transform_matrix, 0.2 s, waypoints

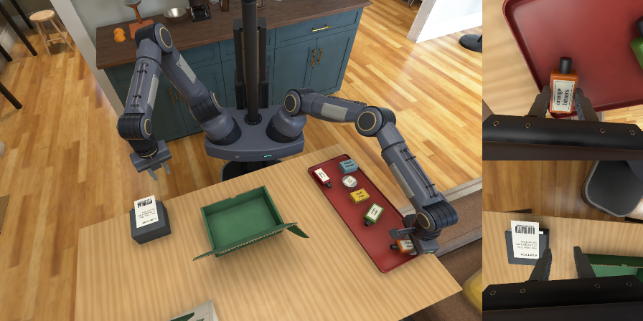R 414 -320 212, -2 0 -100, -49 87 1, 35. L 611 501 31, -1 14 -99, -100 -4 0, 39. Base. Camera 915 -4 901, -62 -5 -78, 0 100 -6
right matrix: -0.870 -0.493 -0.019 0.414 -0.493 0.870 0.002 -0.320 0.016 0.012 -1.000 0.212; gripper: 0.035
left matrix: 0.044 -0.999 -0.010 0.611 -0.990 -0.045 0.137 0.501 -0.137 0.004 -0.991 0.031; gripper: 0.039
base: 0.000 0.000 0.000

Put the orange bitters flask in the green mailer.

right matrix: -0.869 -0.495 -0.019 0.415 -0.495 0.869 0.001 -0.320 0.016 0.011 -1.000 0.212
left matrix: 0.044 -0.999 -0.009 0.610 -0.990 -0.045 0.137 0.500 -0.137 0.003 -0.991 0.054; gripper: 0.034
